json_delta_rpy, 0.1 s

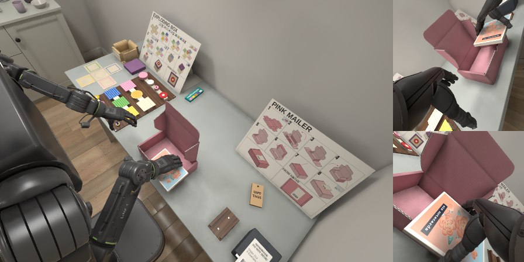R 354 -80 103, 15 -1 -99, 99 0 15, 81, tips 14 -23 96, 18 92 102, 4 91 105, -10 91 101, -23 87 86. L 323 186 127, 11 -7 -99, -84 52 -13, 81, tips 13 10 103, 18 -89 104, 4 -90 105, -10 -90 102, -23 -88 86. Base. Camera 186 -382 858, 41 39 -82, 74 -67 5

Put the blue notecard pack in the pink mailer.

{"right": {"position": {"x": 8.9, "y": 13.5, "z": -2.8}, "rotation": {"roll": 0.0, "pitch": 0.6, "yaw": -0.1}}}
